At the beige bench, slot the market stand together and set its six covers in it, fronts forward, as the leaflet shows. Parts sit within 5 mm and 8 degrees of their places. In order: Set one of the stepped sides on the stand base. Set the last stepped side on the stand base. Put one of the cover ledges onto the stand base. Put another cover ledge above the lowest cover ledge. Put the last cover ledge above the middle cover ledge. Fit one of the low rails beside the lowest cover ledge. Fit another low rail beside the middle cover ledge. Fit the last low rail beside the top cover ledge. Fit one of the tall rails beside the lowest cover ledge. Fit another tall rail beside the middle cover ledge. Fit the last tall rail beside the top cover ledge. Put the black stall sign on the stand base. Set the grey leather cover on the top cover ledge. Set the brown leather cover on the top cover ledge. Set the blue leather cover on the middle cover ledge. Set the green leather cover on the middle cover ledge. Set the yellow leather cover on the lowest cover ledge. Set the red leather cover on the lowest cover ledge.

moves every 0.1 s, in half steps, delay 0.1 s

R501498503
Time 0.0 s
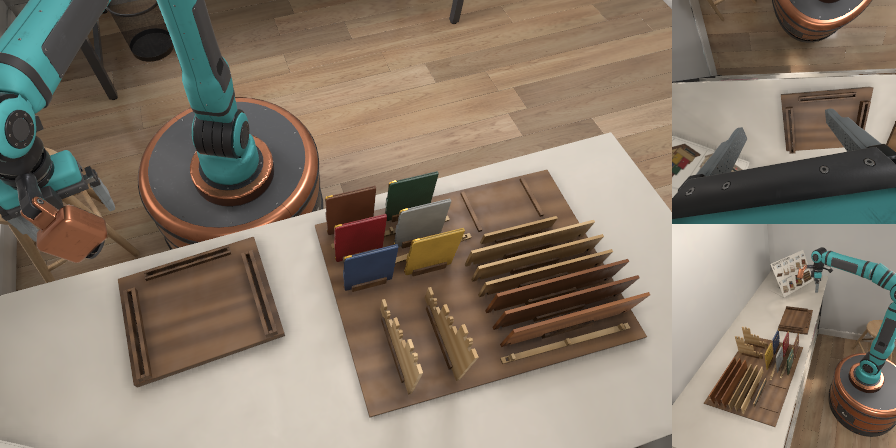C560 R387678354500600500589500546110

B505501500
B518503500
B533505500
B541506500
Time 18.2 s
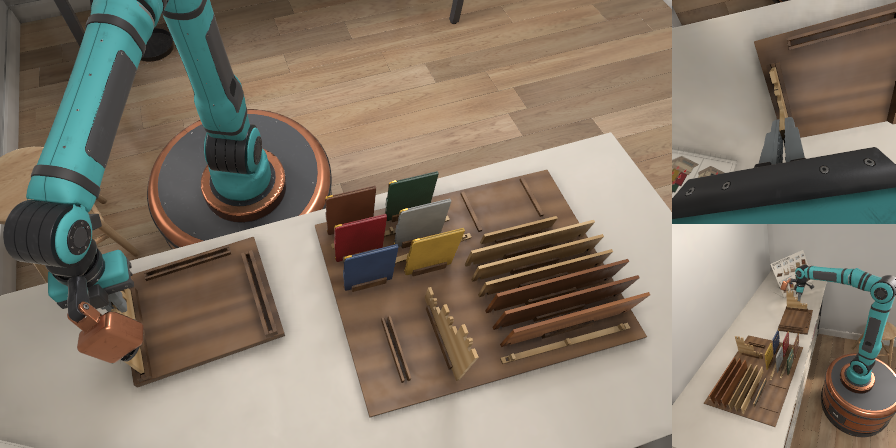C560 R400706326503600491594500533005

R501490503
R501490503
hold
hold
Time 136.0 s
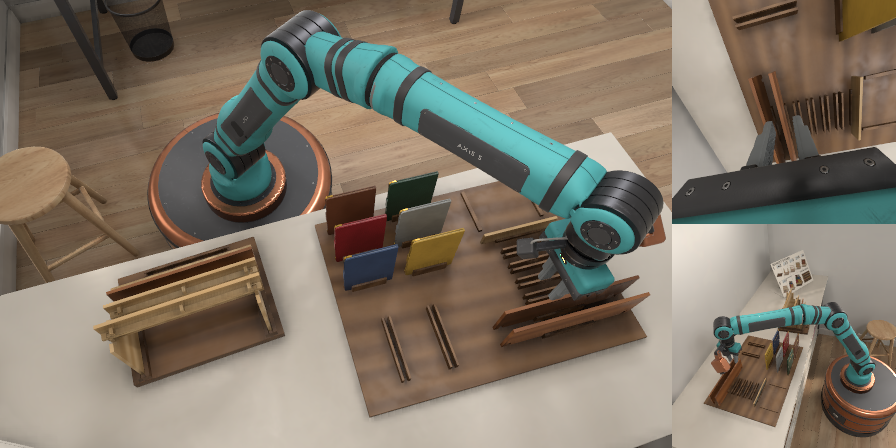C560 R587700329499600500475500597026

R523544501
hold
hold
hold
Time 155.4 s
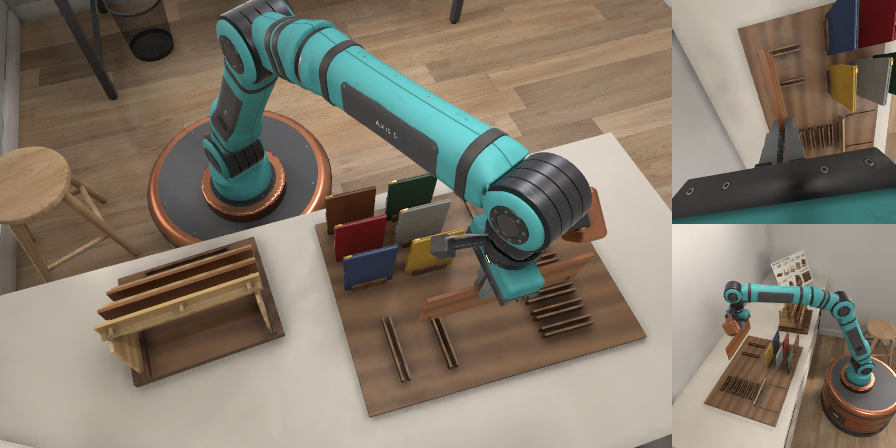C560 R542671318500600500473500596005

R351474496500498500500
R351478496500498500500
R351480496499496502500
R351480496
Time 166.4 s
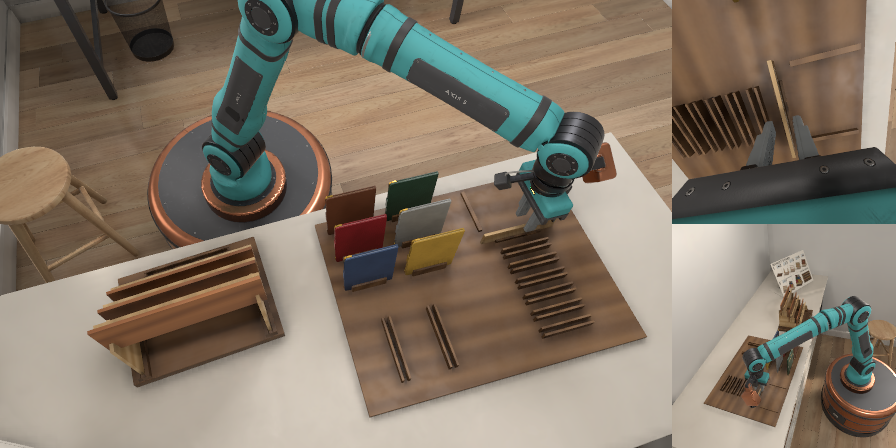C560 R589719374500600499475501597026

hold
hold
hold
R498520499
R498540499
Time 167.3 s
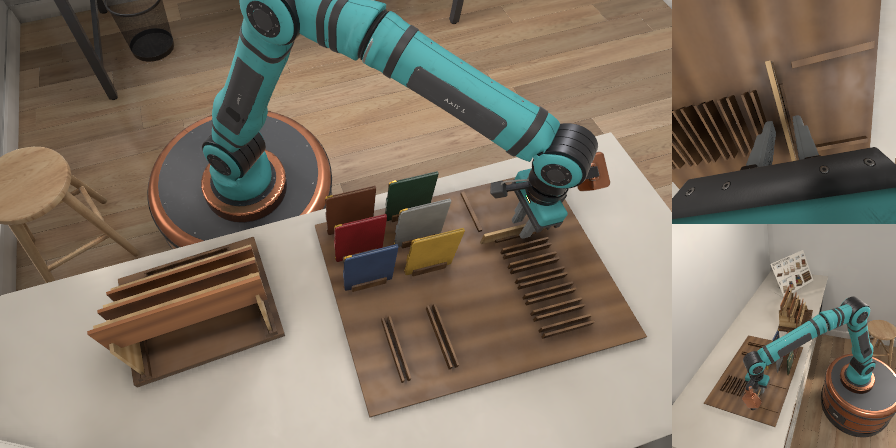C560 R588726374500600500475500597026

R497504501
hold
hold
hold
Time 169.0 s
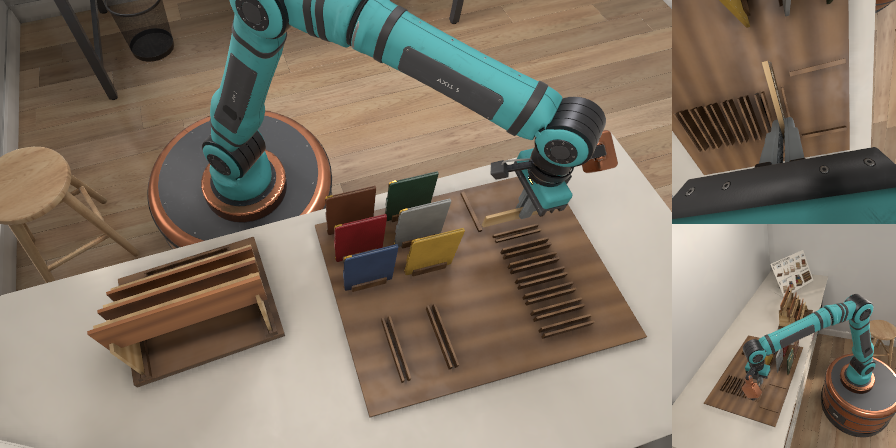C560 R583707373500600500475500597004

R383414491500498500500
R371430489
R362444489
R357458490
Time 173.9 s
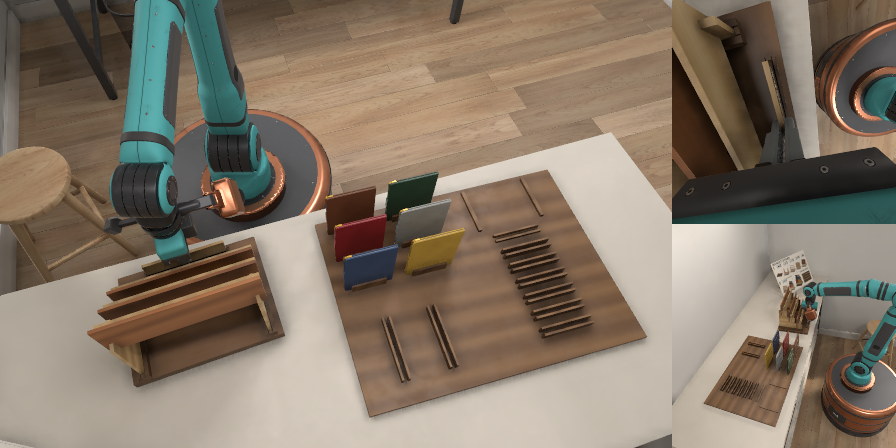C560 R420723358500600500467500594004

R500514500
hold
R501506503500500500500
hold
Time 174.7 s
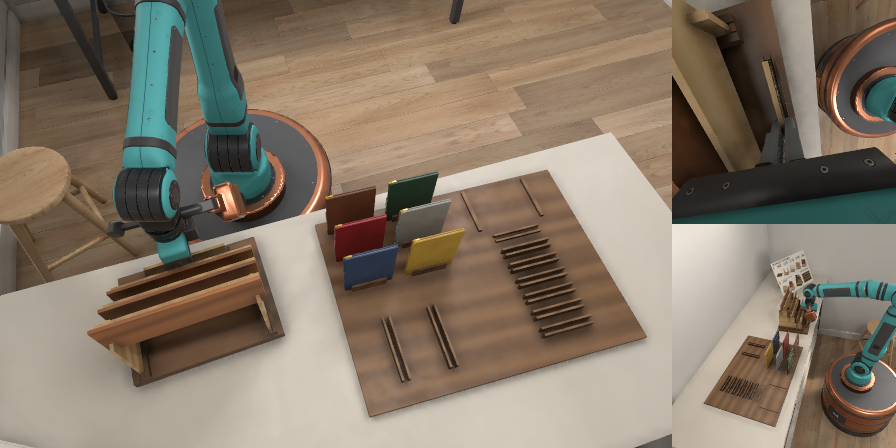C560 R420725358500600500467500594006

hold
hold
R499494502
R499474502
R503448503
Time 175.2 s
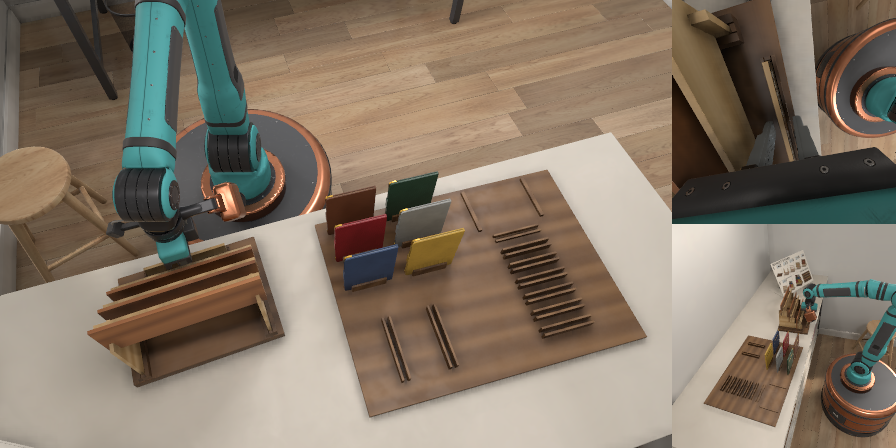C560 R420725358500600500467500594025

R514414503
R530390506
R555382507500502500500
R578386510
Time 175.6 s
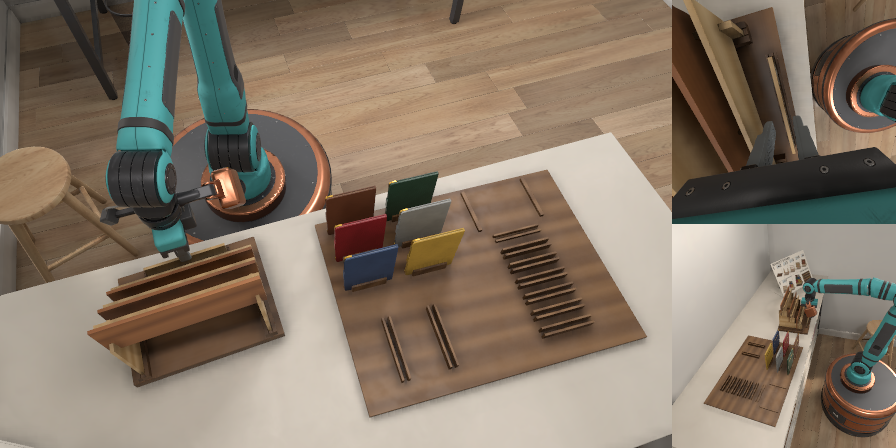C560 R422712358500600500467500595025

R602402513
R617418515500502500500
R630434516
R636446516501502498500
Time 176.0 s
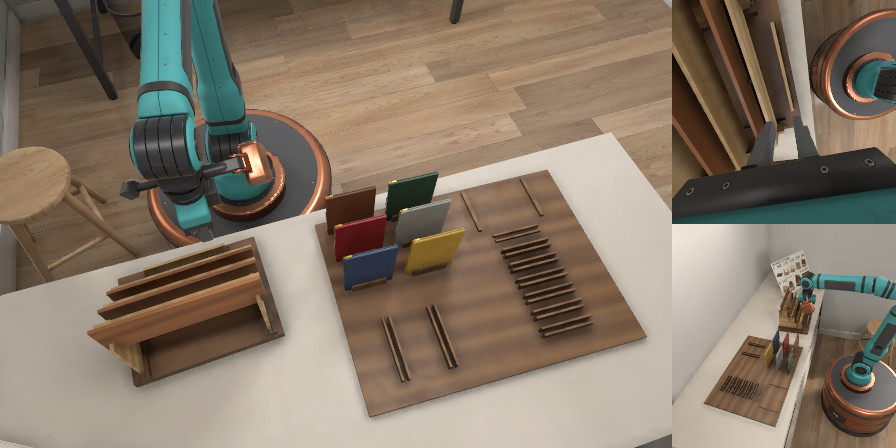C560 R438697360499600500469500595025

R640456516501502498500
R642464517501504498500
R644470517
R646474518
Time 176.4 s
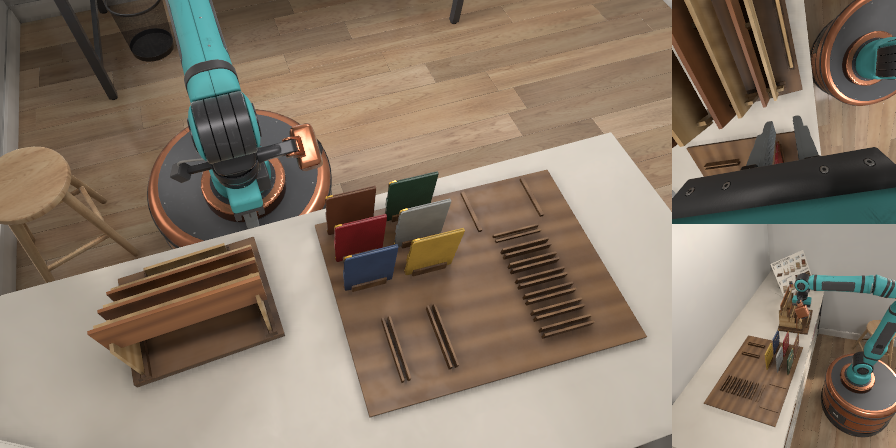C560 R460690362499600500470500595025

R646480518499502497500
R648482519499504497500
R648486519
R648488519501504498500
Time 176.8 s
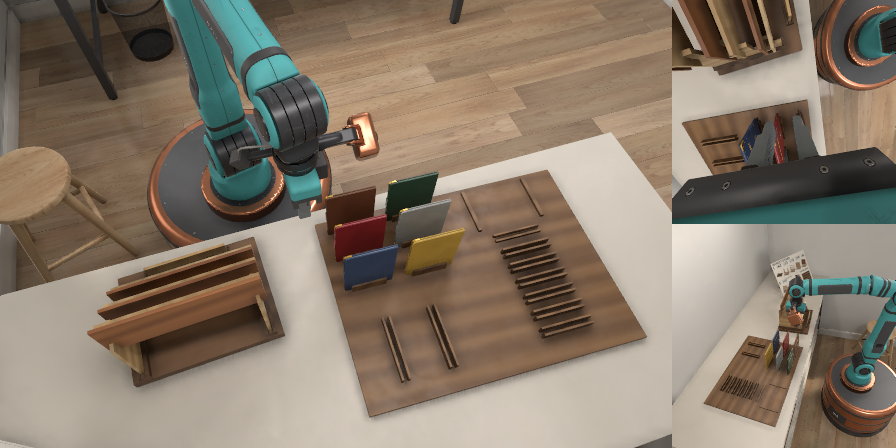C560 R483687365499600499472500596025

R646492518
R647494516501502498500
R648498517501502498500
R648502517501504498500
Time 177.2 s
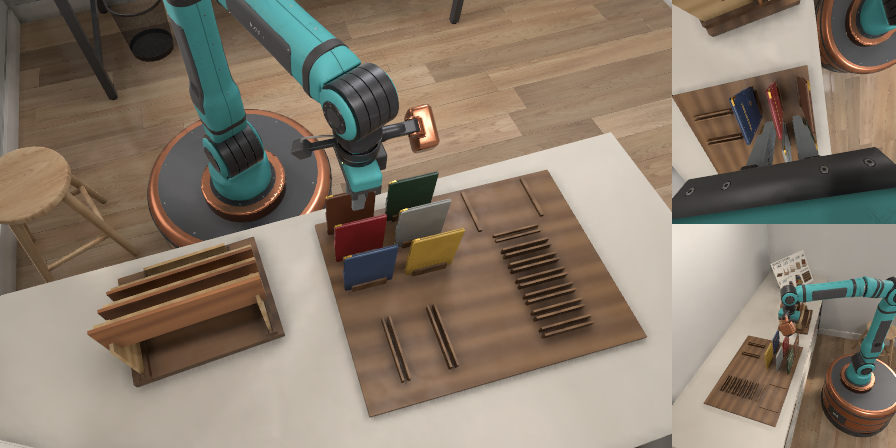C560 R506685367499600500473500596025

R646512518
R638524517
R611538515
R578544510
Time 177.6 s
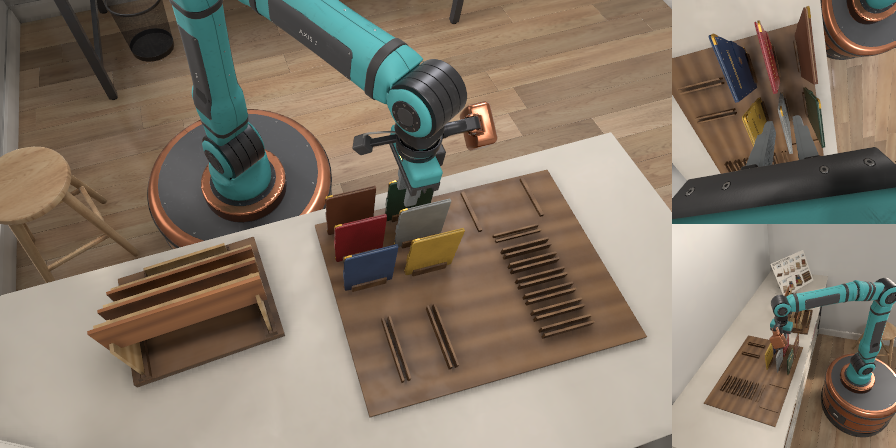C560 R531688370499600500475500597025

R543536506
R520522504
hold
hold
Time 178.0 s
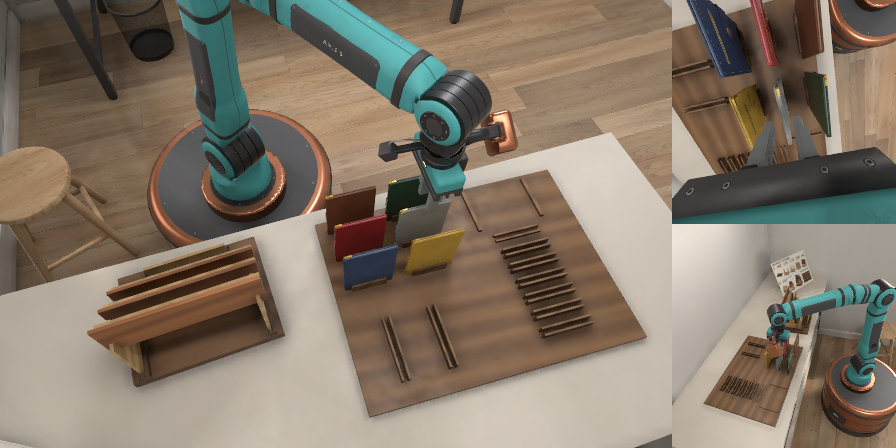C560 R536693371499600500475500597025

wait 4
R496496500
hold
hold
R496498500
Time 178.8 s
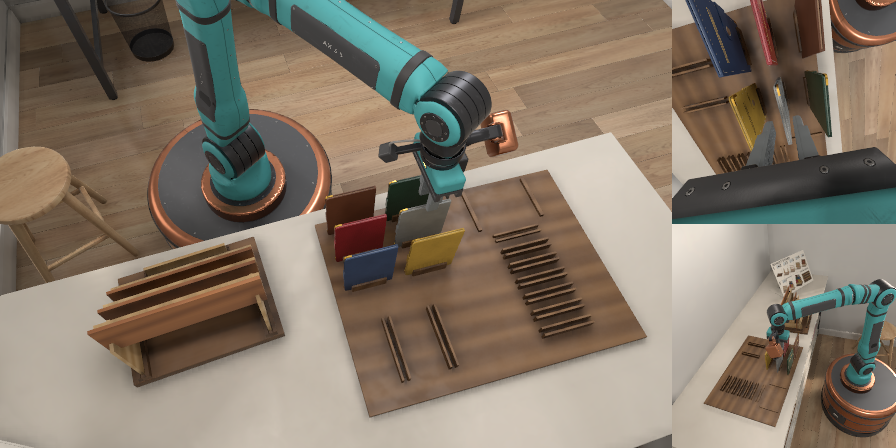C560 R536693371500600500475500597025

hold
hold
R497516501
R497536501
R498560499
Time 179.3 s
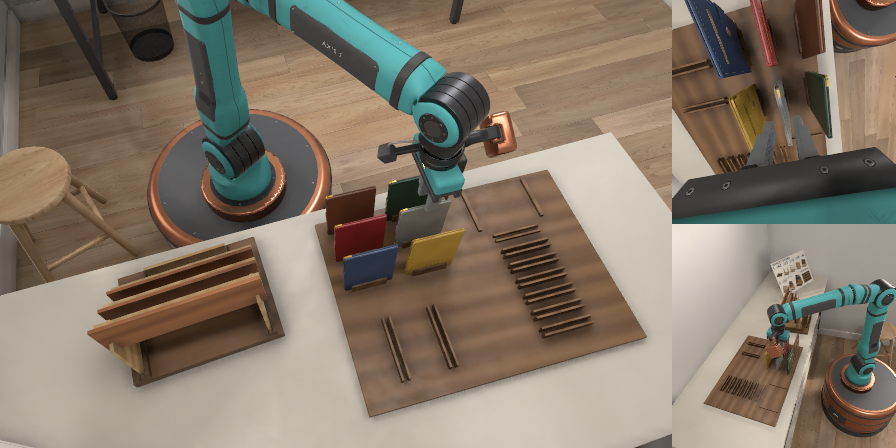C560 R536694371500600500475500597025

R498570499498502499500
R497562501
R497548501
R499526502
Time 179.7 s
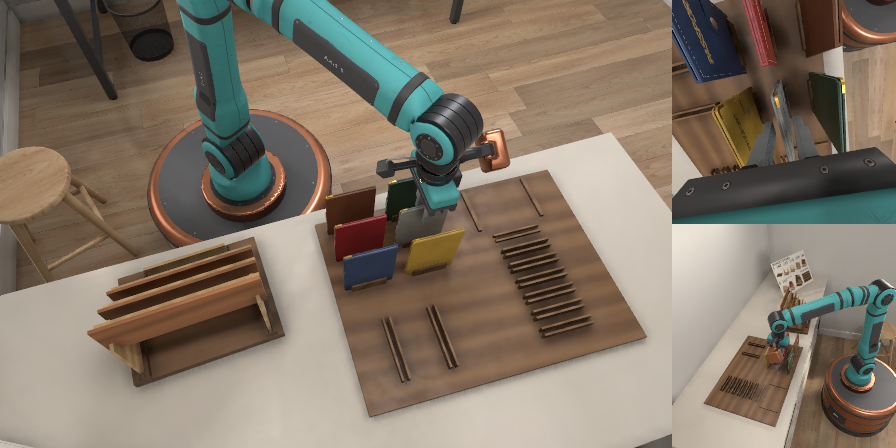C560 R536705371500600499476500597025

hold
hold
R497498501
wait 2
R497498501501500498474
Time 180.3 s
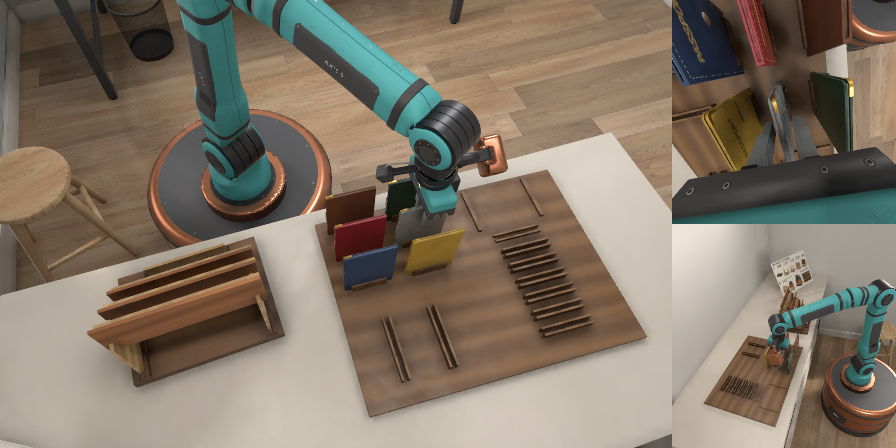C560 R536707371500600499476501597025

hold
hold
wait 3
R497484501
R497460501
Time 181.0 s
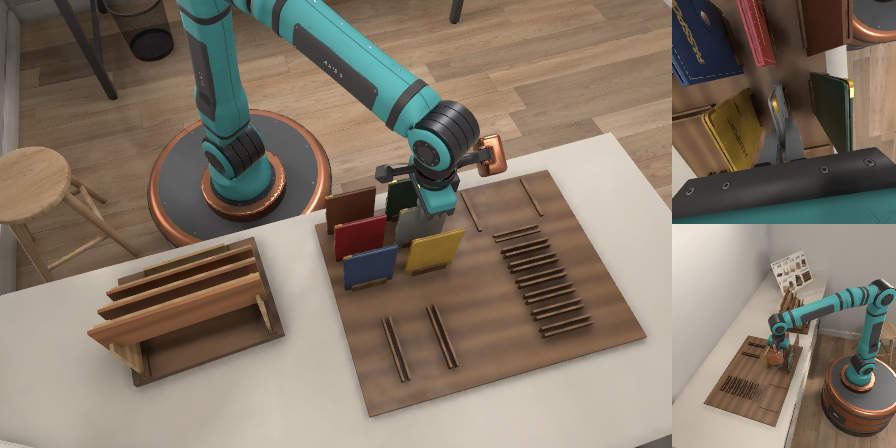C560 R536707371500600500476500597006

R497426501
R499394502
R497370501
R496356500
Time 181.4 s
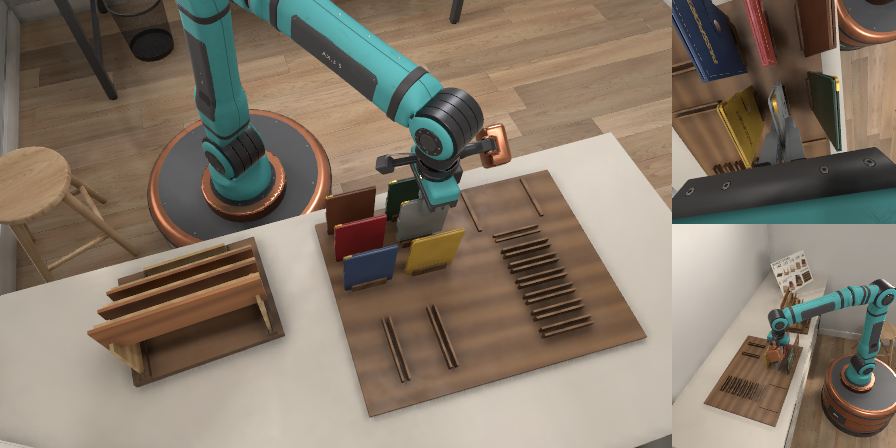C560 R536699371501600500476501597006

R487354495
R478354491
R461360484
R444366477499498502500
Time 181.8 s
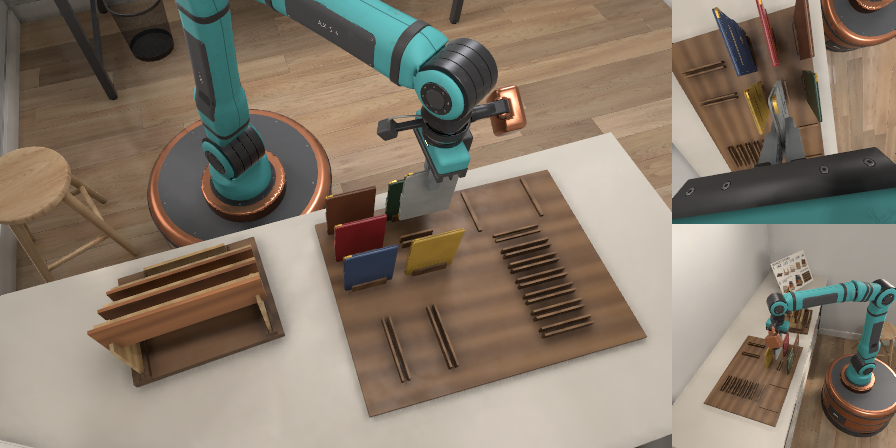C560 R535676370501600499476501597006

R427378468
R411392460
R395410451
R384428446500498500500
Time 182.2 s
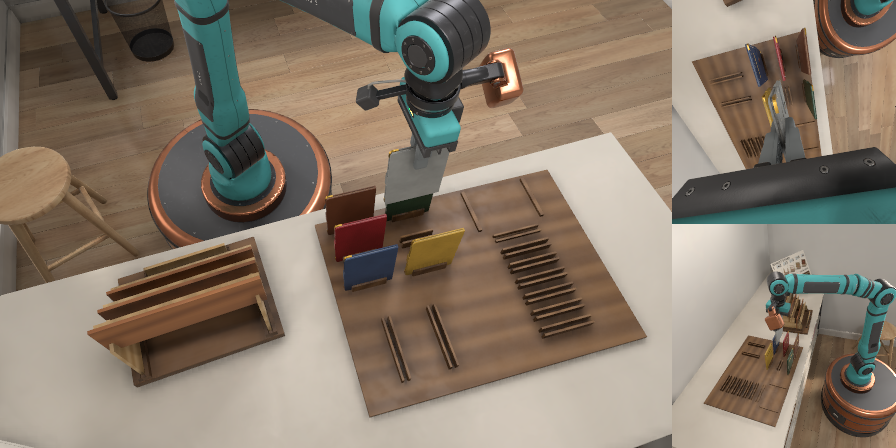C560 R525656365501600499475501597006

R374446443
R369462440499496502500
R365474439
R365482439
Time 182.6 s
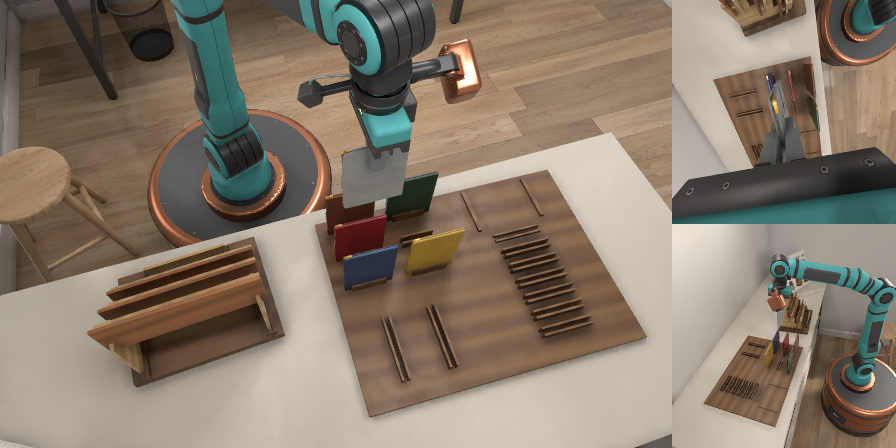C560 R507647357501600500474501597006

R365486439499498502500
R363486438499496502500
R363488438
R363488438
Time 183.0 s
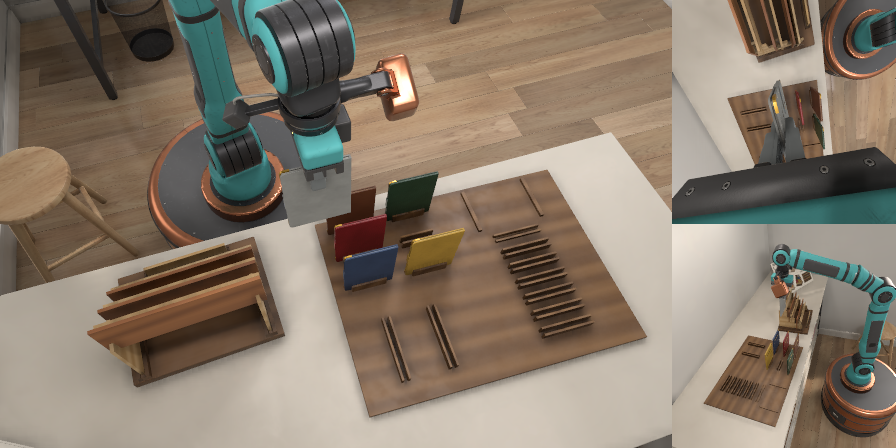C560 R483644345501600500472501596006

R366488437499498502500
R366488437499496502500
R366488437
R364488436
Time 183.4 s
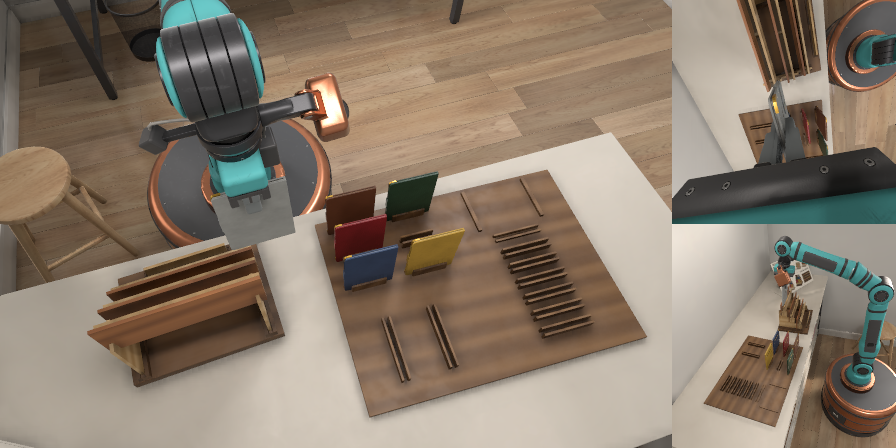C560 R465642336501600500471501596006

R363488438499498502500
R363490438
R365498439499498502500
R368512438501498503500
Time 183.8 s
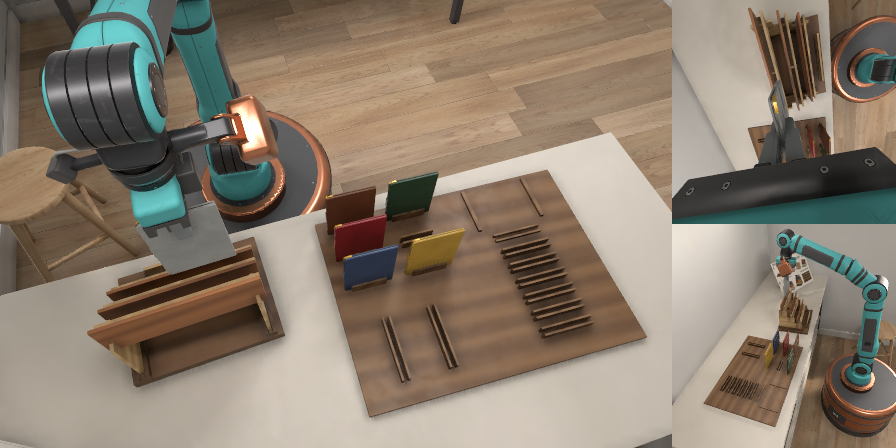C560 R441640325501600500469501595006

R382536446
R405568457
R436584472
R465588486
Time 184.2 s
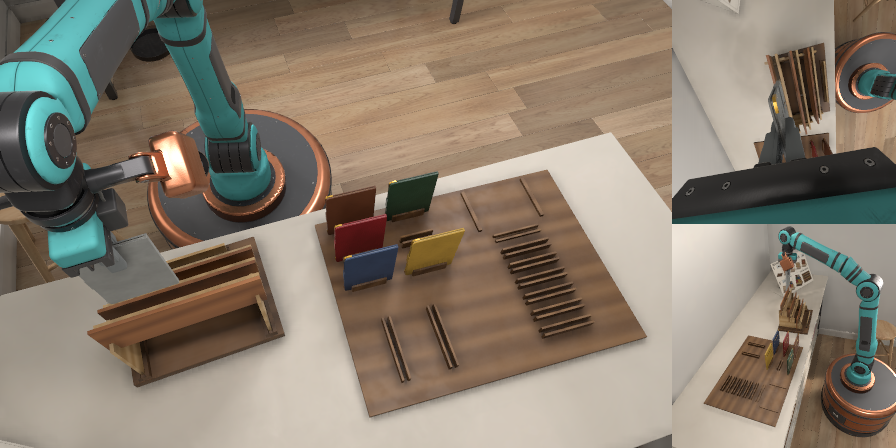C560 R423647316501600500468500595006

R486570497
R497544501
hold
hold
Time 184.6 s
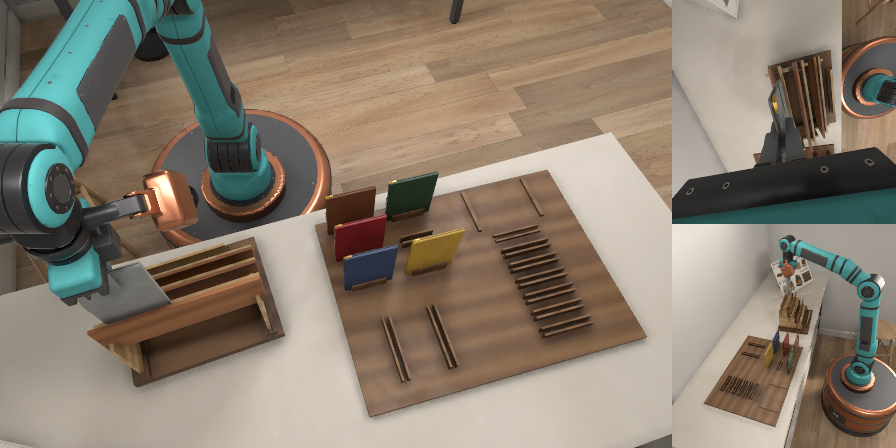C560 R420657315500600500468500595006

hold
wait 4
R502496505
hold
hold
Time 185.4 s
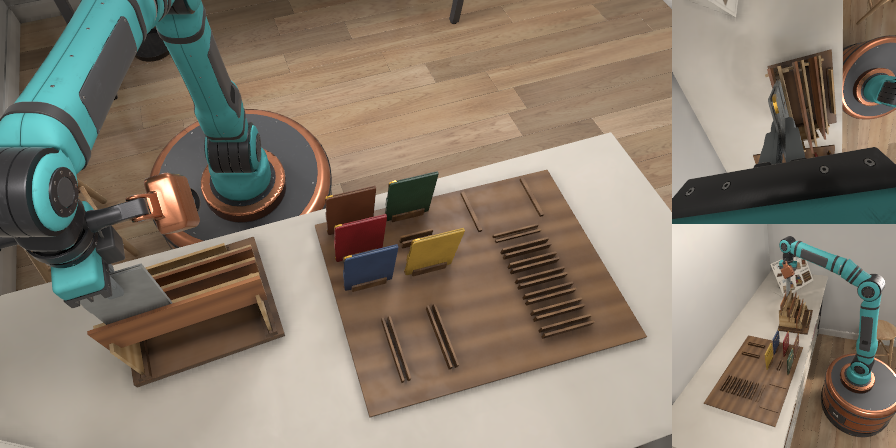C560 R420658315500600500468500595006

R503498503
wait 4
R501500503498498499500
R502504501
R502508501
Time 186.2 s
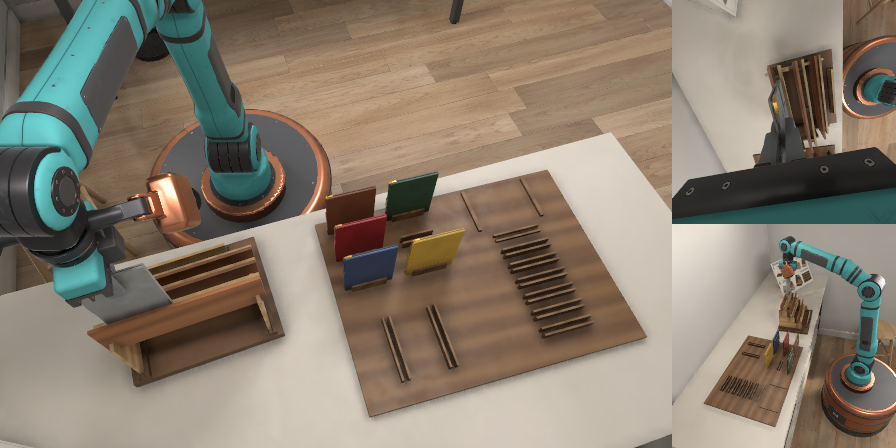C560 R420658315500600500468500595006

R502512501
R502512501
R501512503
R501512503
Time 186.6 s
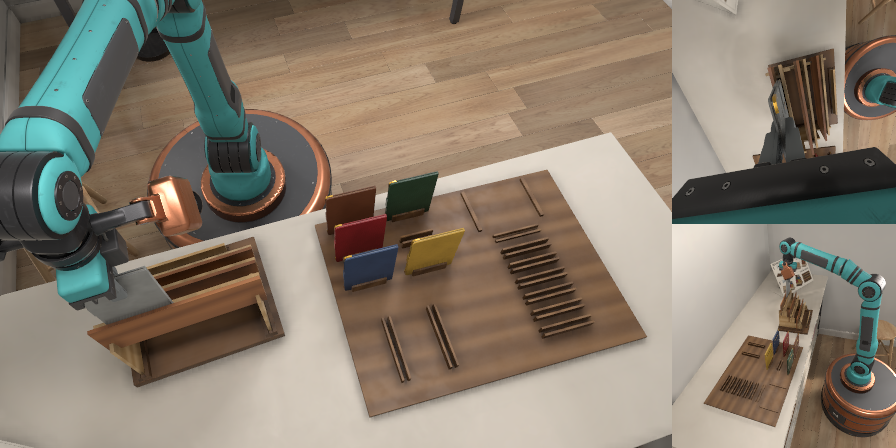C560 R421660315500600500467500595006

R501512503
R501514503
R501514503
R501514503
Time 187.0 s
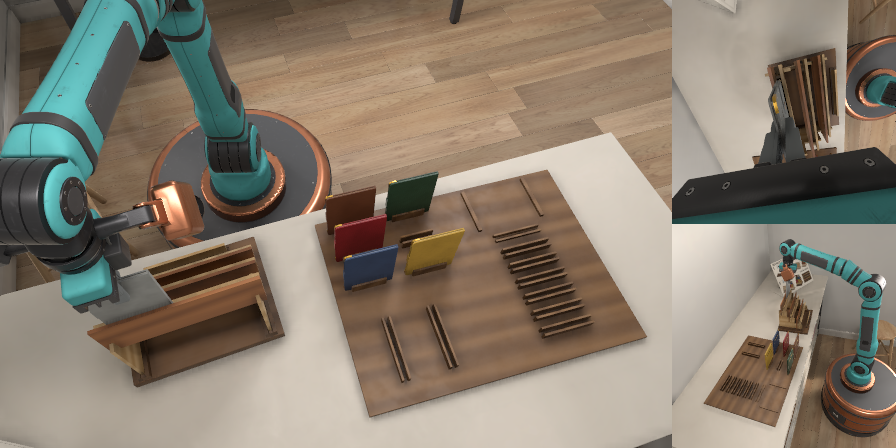C560 R421663315500600499467501595006

R501512503
R501508503
hold
hold
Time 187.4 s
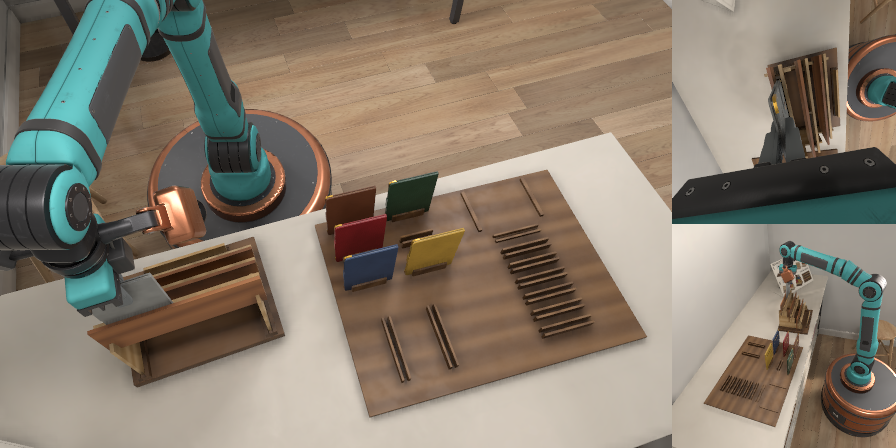C560 R421665315500600499467501595006

hold
R501498503499500502510
R501498503499500502508
hold
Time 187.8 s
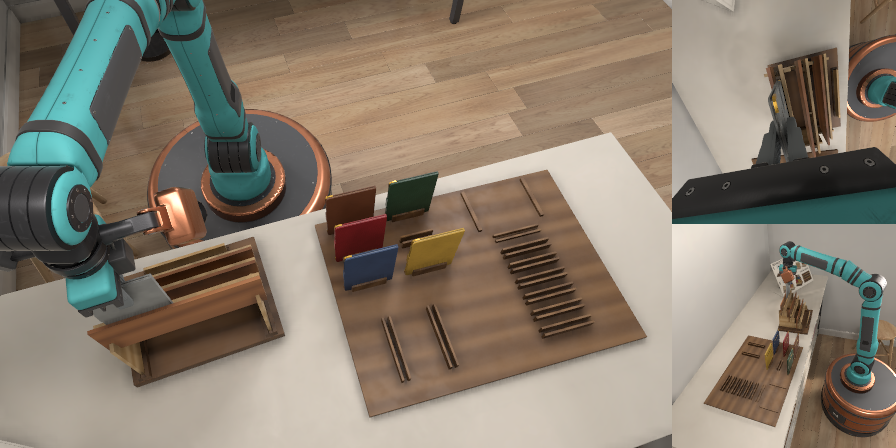C560 R421666315500600499467501595016

hold
hold
R501480503
R501454503
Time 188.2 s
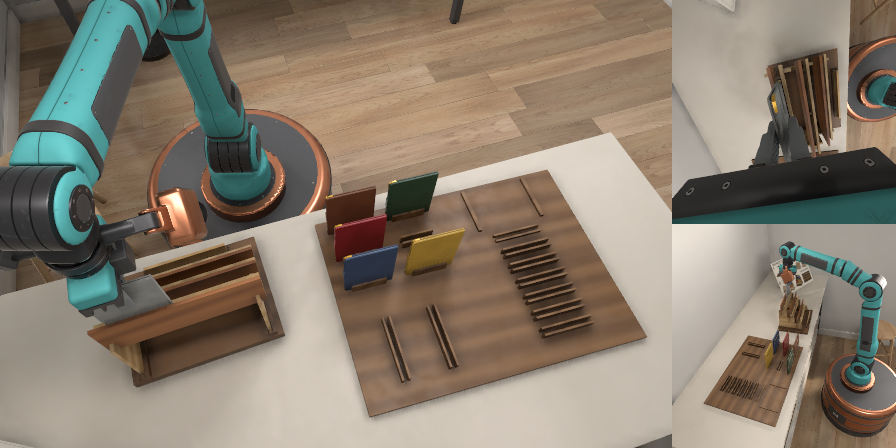C560 R421666315500600499467501595014

R501424503
R501400503
R514404514
R530426527
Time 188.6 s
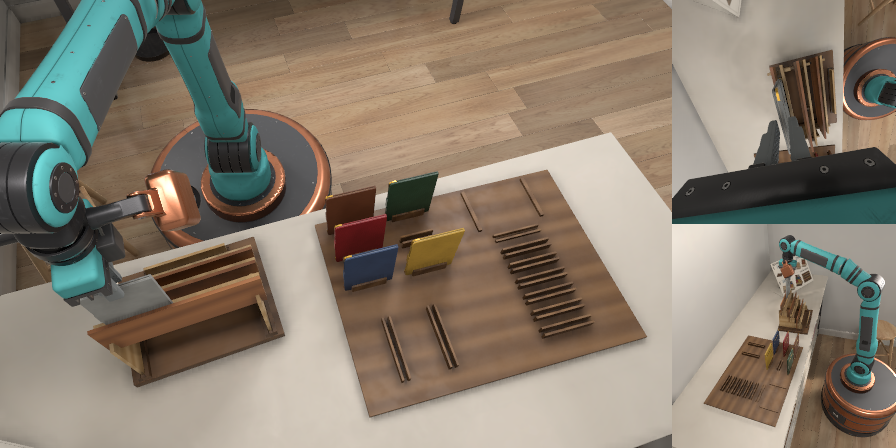C560 R421654314500600499467501595014

R558458549
R584488571500502500500
R602510584
R612526591501502498500
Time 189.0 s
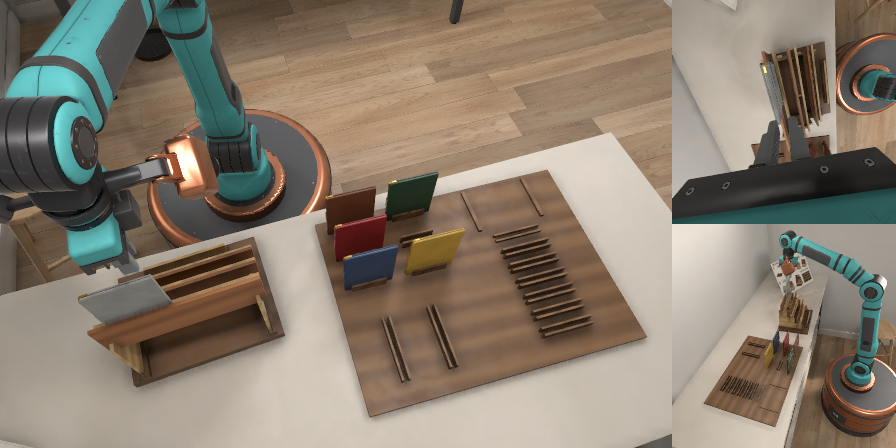C560 R432649323499600499468501595014

R614534591501502498500
R612540591501504498500
R612542591
R612544591501504498500
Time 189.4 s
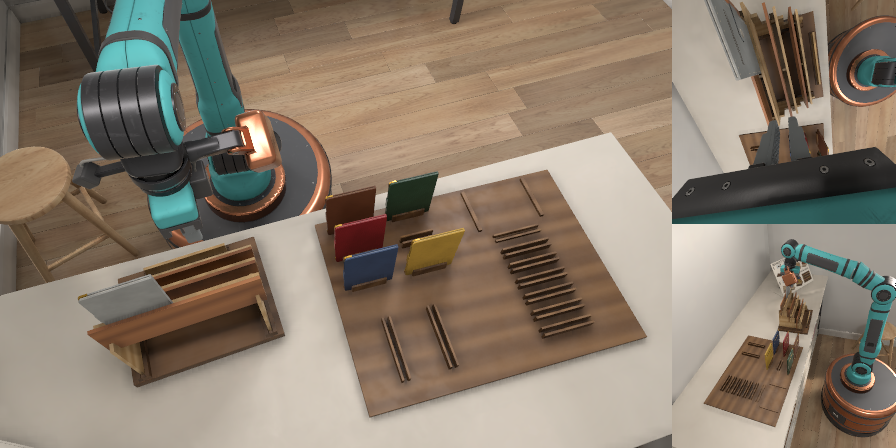C560 R447654336499600499469500595014

R612546591501504498500
R612548591501504498500
R610548590501504498500
R610548590
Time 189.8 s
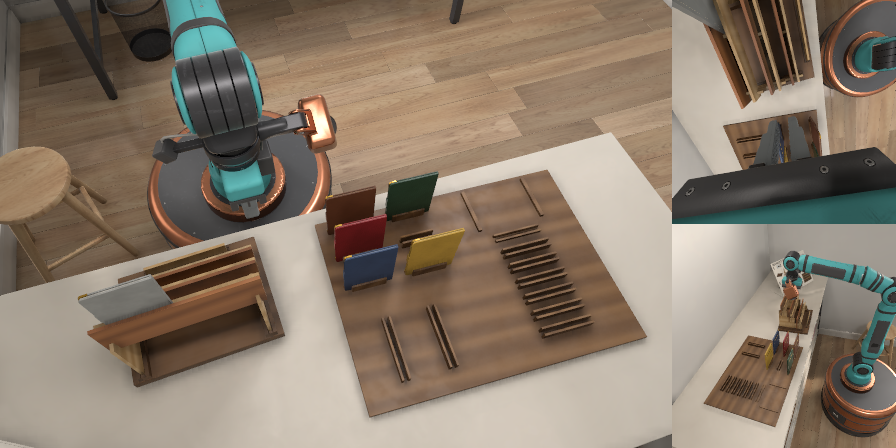C560 R467662351499600500472500596014

R608552589501504498500
R607556587
R605562586
R604568583502502496500
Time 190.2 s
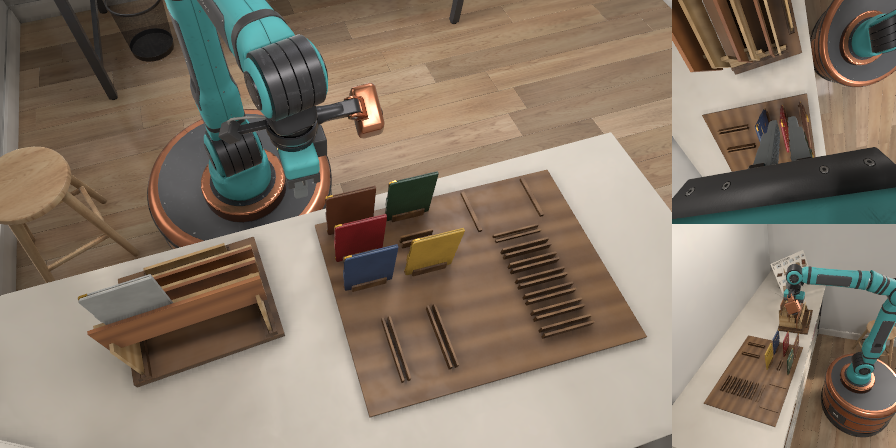C560 R482670363499600500473500596014

R597580580
R587590572499502497500
R567592557499502497500
R547586538
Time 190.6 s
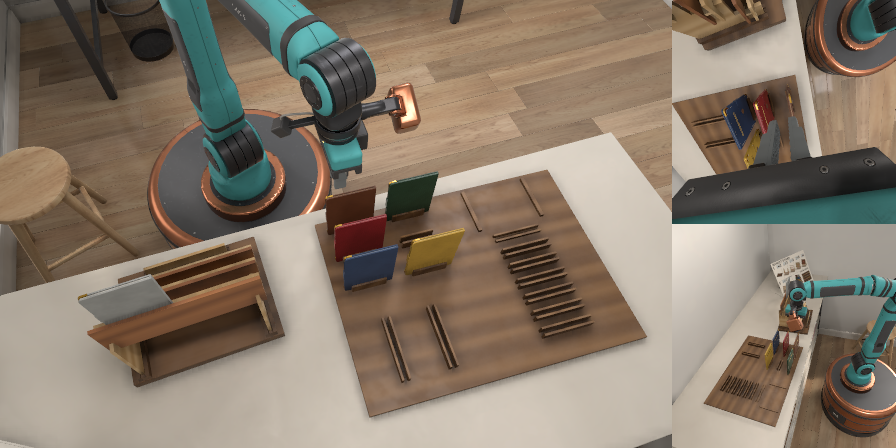C560 R497683375500600499474500597014

R526564521
R511538511
hold
hold
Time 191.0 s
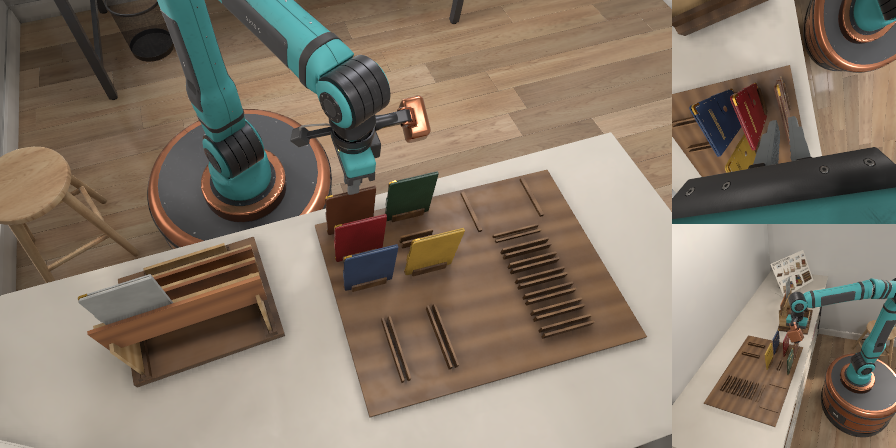C560 R502693379500600499475501597014

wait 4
R498498499
hold
hold
hold
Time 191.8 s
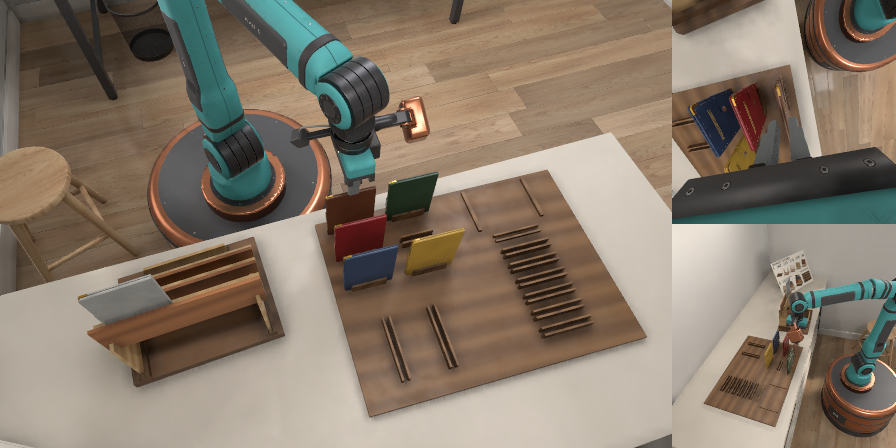C560 R502693379501600499475501597014

R497518501500500500512
R497538501
R497560501
R497568501502502501500
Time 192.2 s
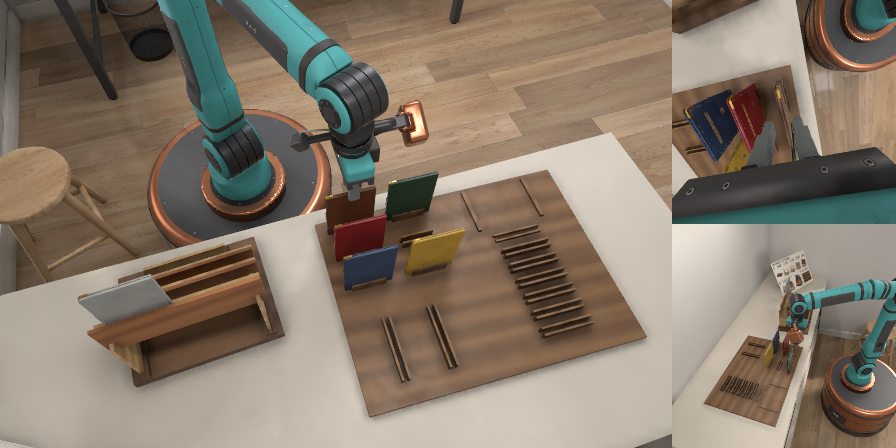C560 R502697379500600500475501597026

R499562502
R499548502
R499528502
hold
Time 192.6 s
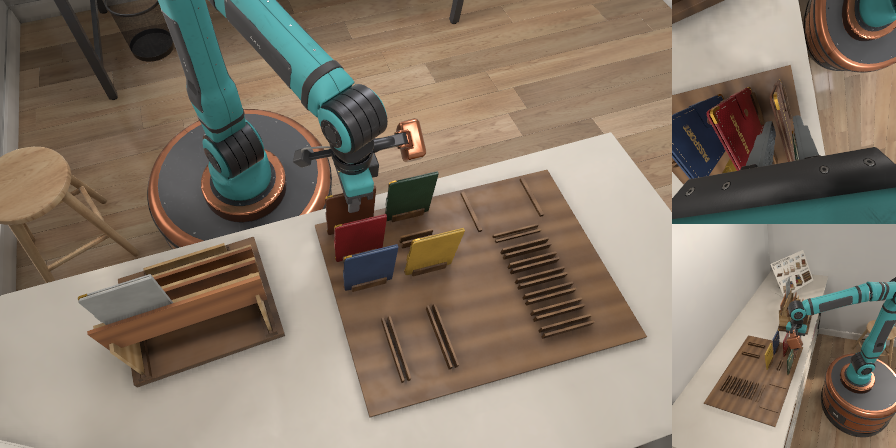C560 R502707379500600500476500597026

hold
hold
hold
R497498501500500500474
hold
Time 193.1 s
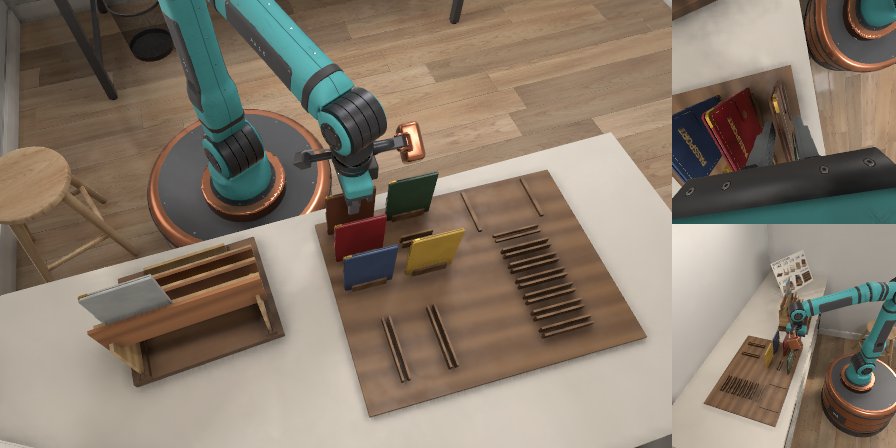C560 R502707379500600500476500597024

hold
R499498502
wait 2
R499486502
R499464502
R497432501
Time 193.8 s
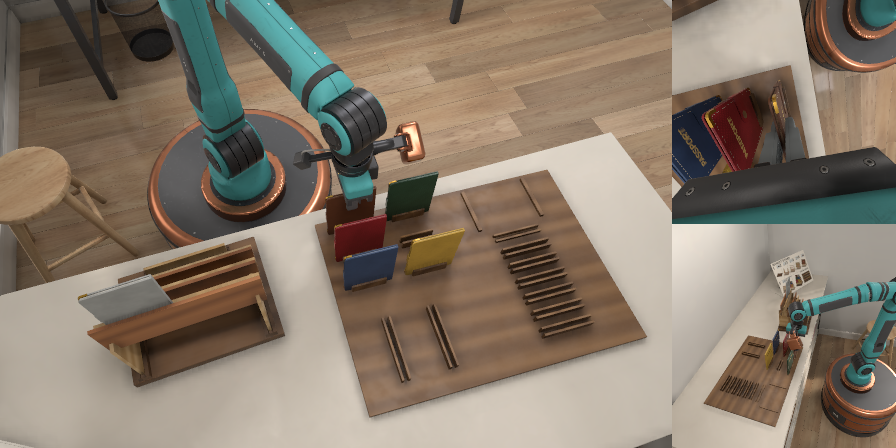C560 R502707379500600500476500597006

R494400500
R479382494
R458376485
R435384474500498500500
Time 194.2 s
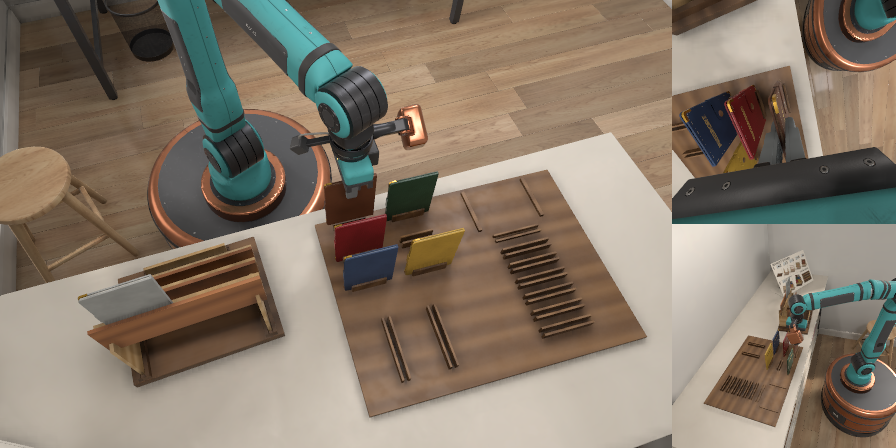C560 R501694378500600500476500597006

R417394464
R405408453499496502500
R397418445
R394426436499496502500
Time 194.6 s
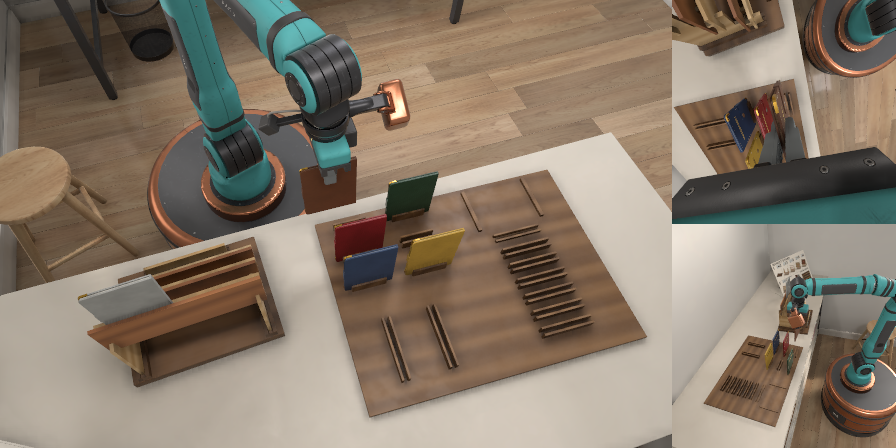C560 R490677373501600501474500597006

R395434429499496502500
R396440421499496502500
R400444416499496502500
R403448409499496502500
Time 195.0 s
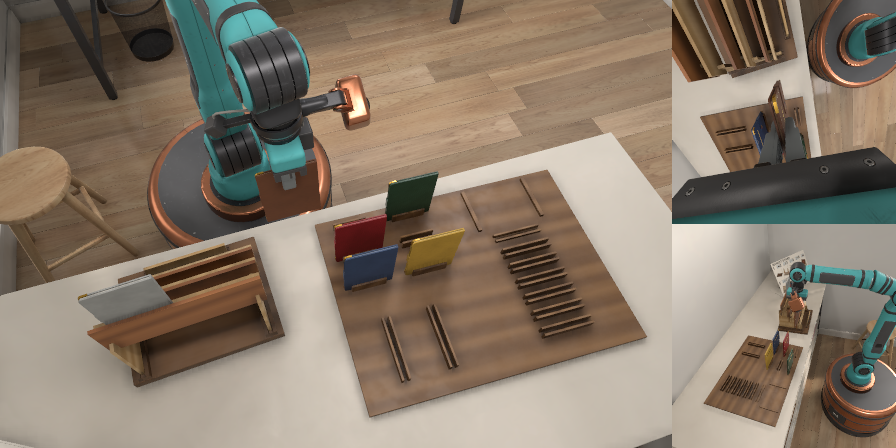C560 R474666362501600501472500596006

R408450402497494501500
R414456394
R420460390499496502500
R427470386499496502500
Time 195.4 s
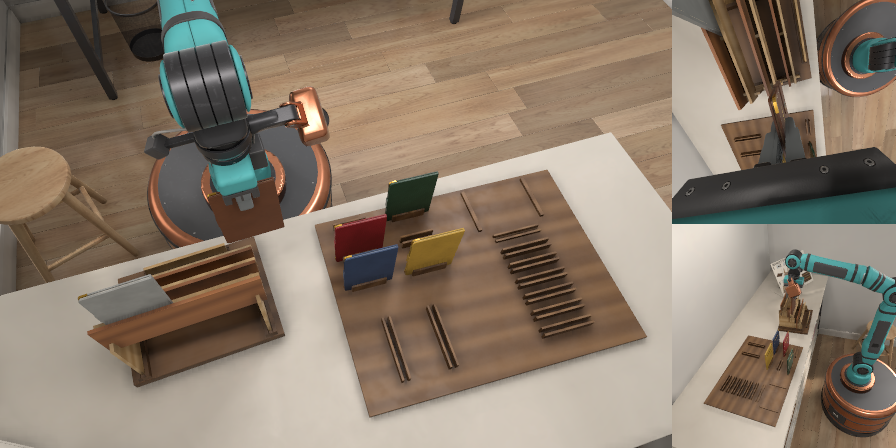C560 R459658347501600500470500595006

R434480385499496502500
R448496399
R463516427
R480524459
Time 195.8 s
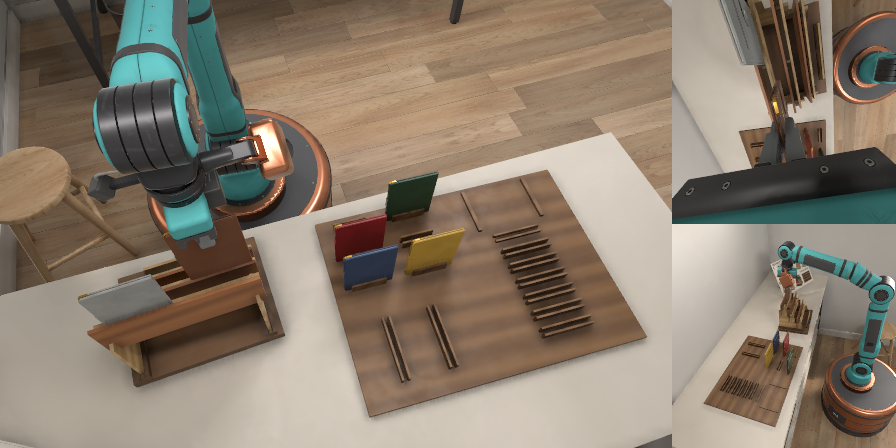C560 R449655329501600500468500595006

R490518483
hold
hold
hold
